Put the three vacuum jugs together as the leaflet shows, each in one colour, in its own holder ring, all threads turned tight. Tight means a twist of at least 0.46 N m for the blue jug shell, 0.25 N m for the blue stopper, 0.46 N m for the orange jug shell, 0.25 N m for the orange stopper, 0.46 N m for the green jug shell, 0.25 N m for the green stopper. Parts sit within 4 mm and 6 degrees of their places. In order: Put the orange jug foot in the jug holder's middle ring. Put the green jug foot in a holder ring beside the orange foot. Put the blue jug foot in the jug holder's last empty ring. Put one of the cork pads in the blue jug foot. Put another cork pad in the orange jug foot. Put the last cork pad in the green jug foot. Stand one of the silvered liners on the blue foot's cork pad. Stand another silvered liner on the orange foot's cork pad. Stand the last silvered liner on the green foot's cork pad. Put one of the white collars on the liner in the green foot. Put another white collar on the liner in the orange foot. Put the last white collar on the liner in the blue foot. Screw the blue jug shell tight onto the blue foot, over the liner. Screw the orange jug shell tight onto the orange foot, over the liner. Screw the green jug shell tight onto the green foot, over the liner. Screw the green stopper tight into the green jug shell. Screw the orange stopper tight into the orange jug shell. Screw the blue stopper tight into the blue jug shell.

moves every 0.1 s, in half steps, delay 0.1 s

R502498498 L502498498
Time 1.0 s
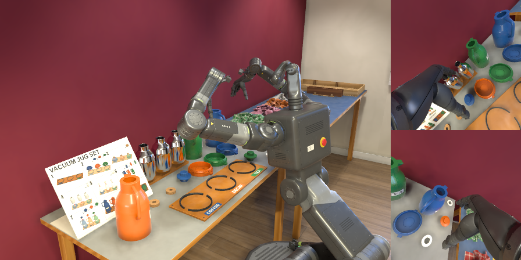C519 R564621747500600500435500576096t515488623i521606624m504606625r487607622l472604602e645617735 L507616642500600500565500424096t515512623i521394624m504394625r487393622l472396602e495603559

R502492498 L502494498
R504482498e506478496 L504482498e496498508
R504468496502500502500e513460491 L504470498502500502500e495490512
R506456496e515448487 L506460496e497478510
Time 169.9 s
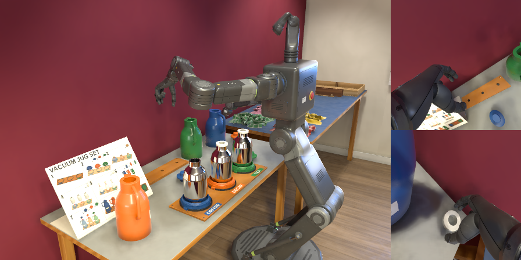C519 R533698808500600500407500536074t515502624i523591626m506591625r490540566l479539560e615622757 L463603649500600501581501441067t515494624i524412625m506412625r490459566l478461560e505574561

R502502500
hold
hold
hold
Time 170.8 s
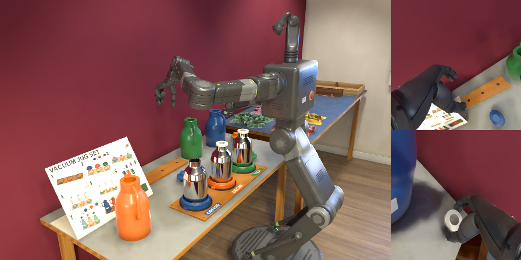C519 R533699808500600500407500536064t515508624i523588626m506586625r490540566l479539560e613622757 L463603649500600501581501441067t515494624i524412625m506412625r490459566l478461560e505574561

Rt500505500i500497500m500495500
Rt500504500i500496500m500495500
Rt500504500m500495500
Rt500499500i500496500m501500500
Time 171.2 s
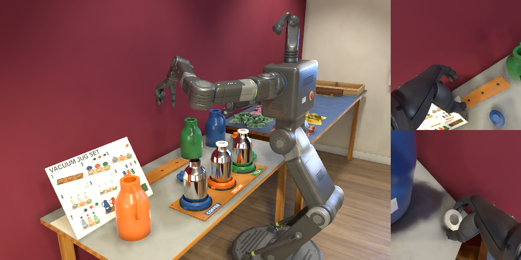C519 R533699808500600500407500536055t515512624i523584626m506580625r490540566l479539560e613622757 L463603649500600501581501441067t515494624i524412625m506412625r490459566l478461560e505574561

Ri500496500m500501500
Ri500496500
Ri500495500
Ri500495500
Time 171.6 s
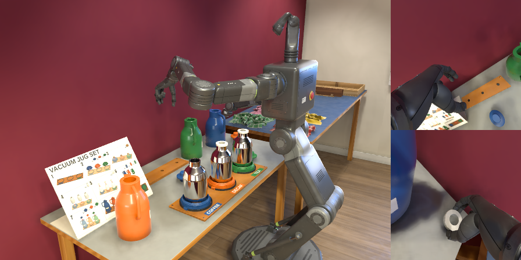C519 R533699808500600500407500536055t515511624i523580626m506581625r490540566l479539560e613622757 L463603649500600501581501441067t515494624i524412625m506412625r490459566l478461560e505574561

Rt500505500i500499500m500498500
Rt501510499i500498499m500496499r500500497l500500497
hold
Ri500495499m500496499r500500497
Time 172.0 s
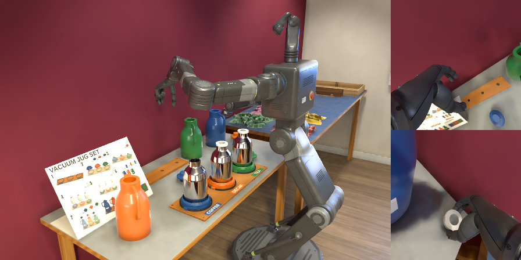C519 R533699808500600500407500536052t515513624i524580625m506579625r490540565l479539558e613622757 L463603649500600501581501441067t515494624i524412625m506412625r490459566l478461560e505574561

Rt500507500r500500497l500500498
Rr500500497l501501498
Rr500500497l501501498
Rr500501497l500501498
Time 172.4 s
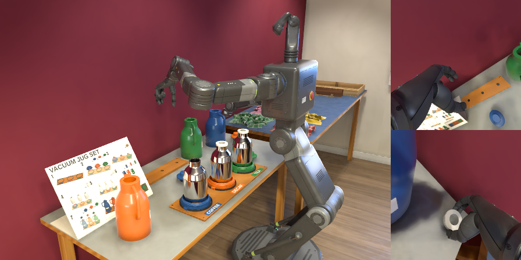C519 R533699808500600500407500536052t515512624i524579625m506579625r490540561l479540555e613622757 L463603649500600501581501441067t515494624i524412625m506412625r490459566l478461560e505574561

R502494498
R502482500
R502464500r500501499l500501498e521484519
R502438500e534476530
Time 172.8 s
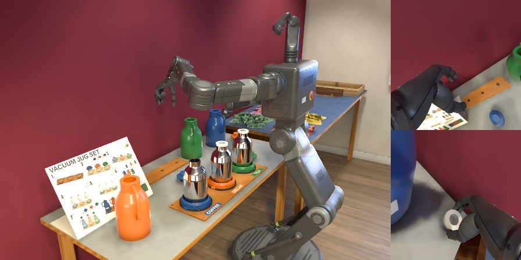C519 R533697808500600501407500536052t515512624i524579625m506579625r490541559l478541553e614622757 L462603649500600501581501441067t515494624i524412625m506412625r490459566l478461560e505574561

R502414498500498500500
R502396498r499501499
R500382498498496500500
R500376500498496500500
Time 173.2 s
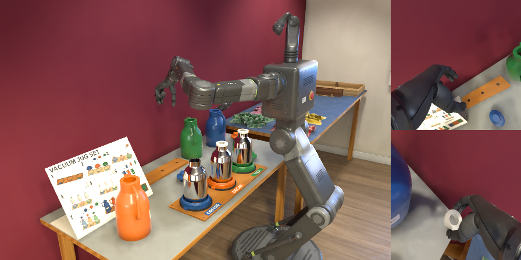C519 R533679808500600501406499535052t515512624i524579625m506579625r490542558l478542552e623616764 L463603649500600501581501441067t515494624i524412625m506412625r490459566l478461560e505574561

R502376500498494500500
R502376498
R502378498500496500500e507450522
R500386498500496500500e503450518
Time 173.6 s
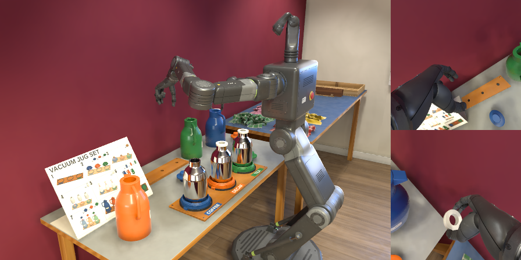C519 R533654807500600500405500532052t515512624i524579625m506579625r490542557l478542552e627607769 L463603649500600501581501441067t515494624i524412625m506412625r490459566l478461560e505574561

R502402500
R502428498
R502450500500498500500
R502474498
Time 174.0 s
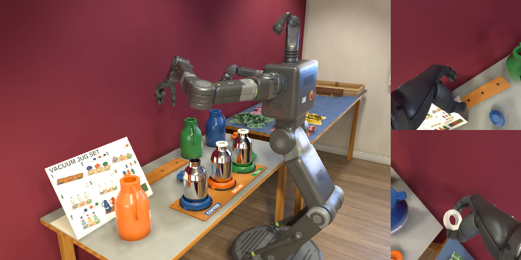C519 R533636807500600501405500531052t515512624i524579625m506579625r490542557l478542552e628599772 L463603649500600501581501441067t515494624i524412625m506412625r490459566l478461560e505574561

Rt502508500i499495500
hold
R502498500
hold
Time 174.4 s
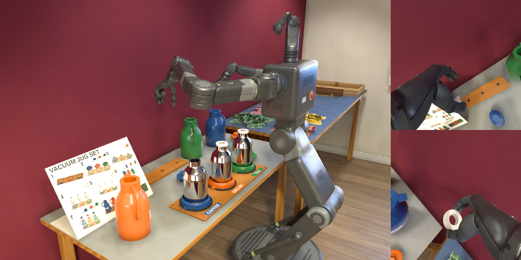C519 R533634807500600501405500530052t516512625i524579626m506579625r490542557l478542552e628598772 L463603649500600501581501441067t515494624i524412625m506412625r490459566l478461560e505574561

B499503500
Rt500508499 B496511500
B492522500
B489533501
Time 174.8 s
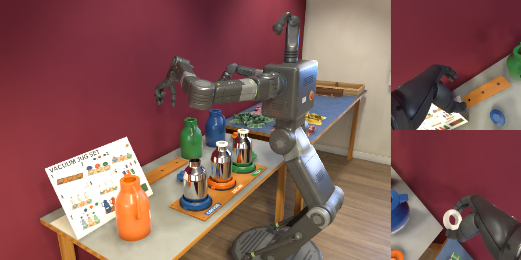C519 R533635806500600500405500530051t516513625i524579626m506579625r490542557l478542552e627598770 L462603648500600500581500441067t515494624i524412625m506412625r490459566l478461560e505574559

B485542501
B482549501
B481555501
R502498500 B480557502
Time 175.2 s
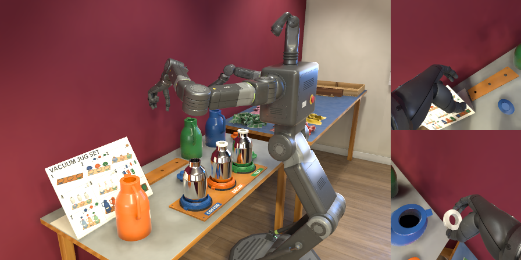C519 R526634784500600501405500530051t516513624i524579626m506579625r490542557l478542552e622598752 L456603626500600501581501442067t515494624i524412625m506412625r490459566l478461560e500574540

B480556502
Rt499508499 B481554501
B483548501
B485542501
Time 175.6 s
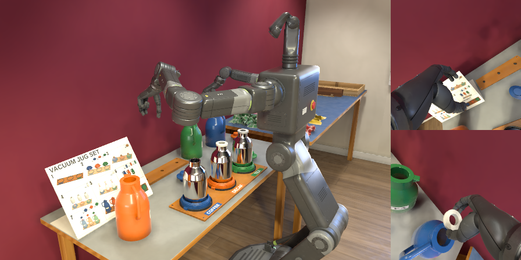C519 R518634759500600501404500529051t515513624i524579626m506579625r490542557l478542552e614598728 L448604600500600501581501442067t515494624i524412625m506412625r490459566l478461560e492574515

B489533501
B493522500
B496511500
R503502508498500500500
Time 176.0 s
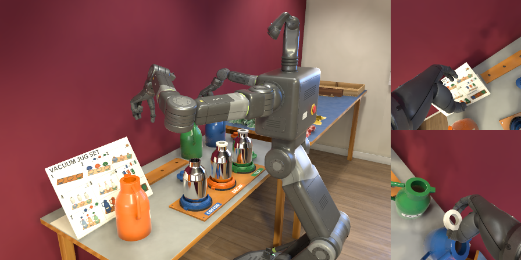C519 R513634745500600501404500529051t515512624i524579626m506579625r490542557l478542552e609598712 L444604586500600501582501442067t515494624i524412625m506412625r490459566l478461560e488574500

hold
hold
hold
hold
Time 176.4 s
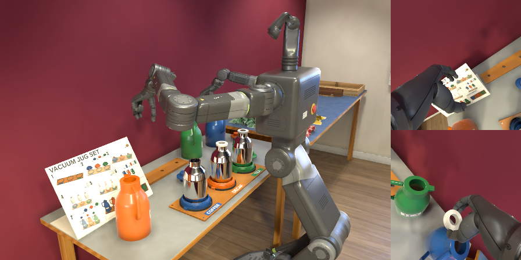C519 R514635747500600500404500529051t515512624i524579626m506579625r490542557l478542552e608598712 L445603588500600501581501442067t515494624i524412625m506412625r490459566l478461560e488574500

hold
R502498498
hold
hold
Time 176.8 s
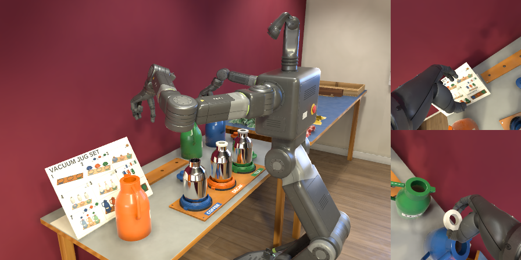C519 R513634746500600500404500529051t515512624i524579626m506579625r490542557l478542552e608598712 L445603587500600501582501442067t515494624i524412625m506412625r490459566l478461560e488574499

hold
R501496482500498500500
R498496462500496500500
R494496434500494500500
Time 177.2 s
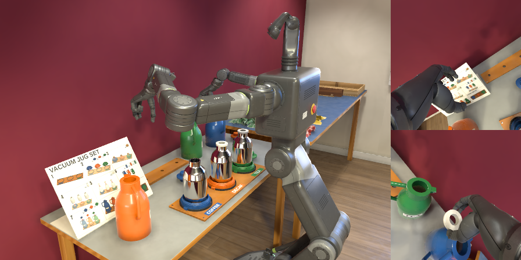C519 R513634744500600500404500528051t514512624i524579626m506579625r490542557l478542552e609598712 L445603587500600501582501442067t515494624i524412625m506412625r490459566l478461560e488574499

R494496411500492500500
R491494393500486500500
R489494383500484500500
R488494375500482500500t502508499m501498500
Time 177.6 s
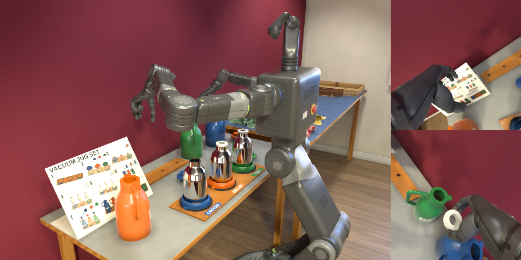C519 R512633725500600501402500521051t514512624i524579626m506579625r490542557l478542552e611600711 L445603587500600501582501442067t515494624i524412625m506412625r490459566l478461560e488574499

R488496375498480500500
R488496375498478500500e480506495
R488494377498478500500
R490494377500476500500
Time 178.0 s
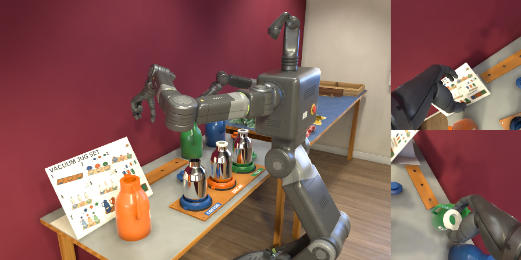C519 R509633699500600501400500507052t516513624i524579626m507579625r490542557l478542552e609602710 L445603587500600501582501442067t515494624i524412625m506412625r490459566l478461560e488574499

R490494375500476500500
R490496375498476500500
R490494379498474500500
R490494379500474500500
